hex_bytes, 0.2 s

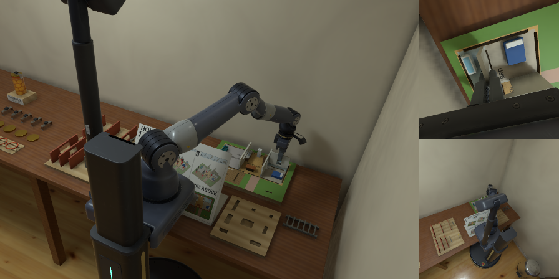R 413 988 1296, 0 100 0, -41 0 -91, 5. Base. Camera 1062, 5 57 82, 100 -8 0

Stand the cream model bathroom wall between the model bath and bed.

7F97FA80A800800800FFF800800800
